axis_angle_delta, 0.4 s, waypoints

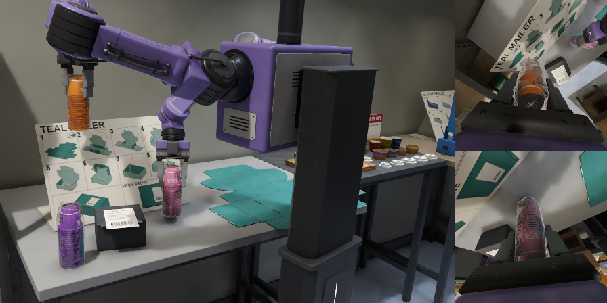R 295 171 914, -33 24 -91, -60 -80 0, 55. L 462 365 1166, 0 0 -100, -92 -39 0, 54. Base. Camera -670 905 1347, 69 -68 -26, -69 -72 5

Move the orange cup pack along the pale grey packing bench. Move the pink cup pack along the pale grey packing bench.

right position: 0.0 0.0 -1.9; gripper: 8.4
left position: 0.1 0.0 0.0; rotation: -0.61 0.79 -0.11 0.3; gripper: 5.3
base: 0.0 0.0 0.0
